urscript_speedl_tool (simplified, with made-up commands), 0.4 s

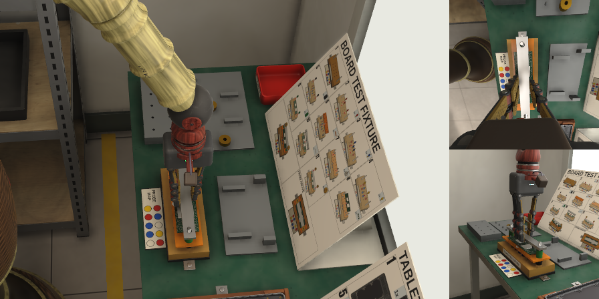R 5 1292 850, -1 100 0, 99 1 13, 23. Camera 1386, 5 80 60, 100 -7 0

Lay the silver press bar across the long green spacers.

speedl(in_tool([0.001, -0.001, 0.011, 0.00, 0.00, 0.00]), a=5)
rq_move(191)
